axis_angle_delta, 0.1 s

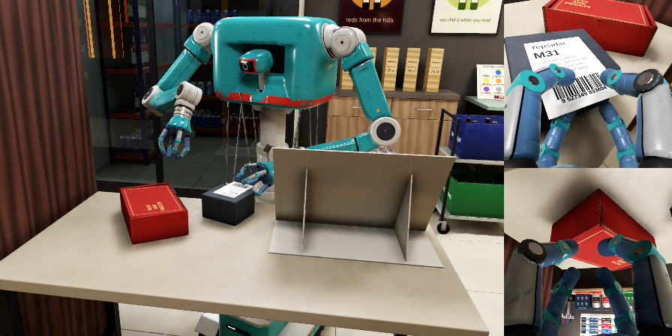R 427 -137 152, 56 8 -82, 46 79 39, 29, tips 0 -21 123, 21 0 123, 0 21 123, -21 0 123. L 363 98 76, 86 -46 -24, -13 -64 76, 36, tips 0 25 123, 25 0 123, 0 -25 123, -25 0 123. Base. Camera 1401 771 535, -81 -50 -31, -53 85 1

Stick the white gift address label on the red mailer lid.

right position: 0.0 0.0 0.0; gripper: 2.9; thumb: 0.0 0.0 0.0; index: 0.0 0.0 0.1; middle: 0.0 0.0 0.0; ring: 0.0 0.0 0.0
left position: 0.0 0.0 0.0; gripper: 2.7; thumb: 0.0 -0.3 0.0; index: -0.5 0.0 0.0; middle: 0.0 0.5 0.0; ring: 0.4 0.0 0.0
base: 0.0 0.0 0.0
